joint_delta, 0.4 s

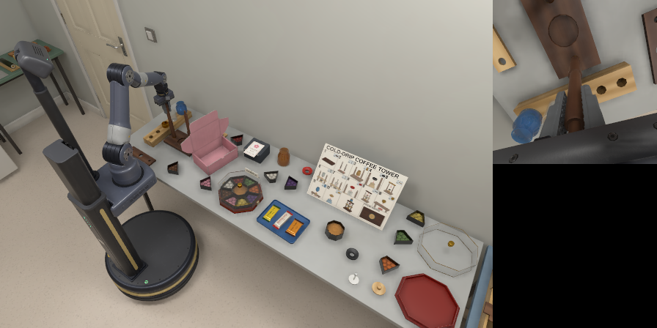R joints -18 38 82 0 60 114, 516 146 239, 0 0 -100, -99 12 0, 19. Torso joints 513. Base. Camera -489 -1210 1476, 54 42 -73, 58 -81 -4

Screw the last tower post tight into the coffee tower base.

R499500505500494745481 B500500500
